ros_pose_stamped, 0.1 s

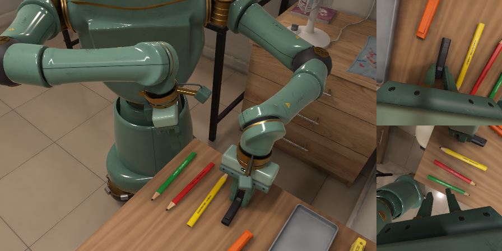R 515 69 104, 1 18 -98, 100 -9 0, 32. L 635 203 14, 14 -11 -98, -63 -78 0, 18. Camera 1010 38 644, -70 8 -71, 11 99 1
right_pose: {position: {x: 0.5153, y: 0.0688, z: 0.1042}, orientation: {x: -0.734, y: -0.673, z: -0.065, w: 0.061}}
right_gripper: {position: 0.0320}
left_pose: {position: {x: 0.6350, y: 0.2031, z: 0.0137}, orientation: {x: 0.939, y: -0.331, z: 0.085, w: 0.030}}
left_gripper: {position: 0.0182}

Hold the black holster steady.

right_pose: {position: {x: 0.5164, y: 0.0737, z: 0.1008}, orientation: {x: -0.786, y: -0.612, z: -0.069, w: 0.056}}
left_pose: {position: {x: 0.6333, y: 0.2072, z: 0.0327}, orientation: {x: 0.935, y: -0.342, z: 0.085, w: 0.031}}
left_gripper: {position: 0.0084}
